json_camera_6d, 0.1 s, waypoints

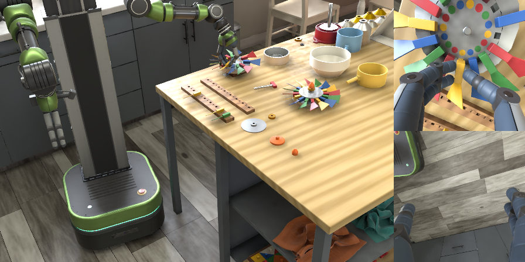R -435 -2 1401, 6 82 57, 35 52 -78, 126, tips 0 -75 146, 12 74 147, -12 74 147. L 145 -320 2101, 5 79 61, 85 29 -45, 10, tips 0 13 145, 12 -13 146, -12 -14 146. Base. Camera 1810, -6 -82 -56
{"right": {"position": [-0.435, -0.002, 1.401], "rotation": [0.935, -0.243, 0.260, 0.351, 0.515, -0.782], "gripper": 0.126, "thumb": [0.000, -0.075, 0.146], "index": [0.012, 0.074, 0.147], "middle": [-0.012, 0.074, 0.147]}, "left": {"position": [0.145, -0.320, 2.101], "rotation": [0.531, -0.536, 0.657, 0.846, 0.291, -0.447], "gripper": 0.010, "thumb": [0.000, 0.013, 0.145], "index": [0.012, -0.013, 0.146], "middle": [-0.012, -0.014, 0.146]}, "base": [0.000, 0.000, 0.000]}

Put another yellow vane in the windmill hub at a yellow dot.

{"right": {"position": [-0.435, -0.002, 1.401], "rotation": [0.935, -0.243, 0.259, 0.351, 0.514, -0.783], "gripper": 0.126, "thumb": [0.000, -0.075, 0.146], "index": [0.012, 0.074, 0.147], "middle": [-0.012, 0.074, 0.147]}, "left": {"position": [0.145, -0.320, 2.102], "rotation": [0.540, -0.533, 0.652, 0.840, 0.296, -0.454], "gripper": 0.013, "thumb": [0.000, 0.016, 0.145], "index": [0.012, -0.015, 0.146], "middle": [-0.012, -0.016, 0.146]}, "base": [0.000, 0.000, -0.001]}
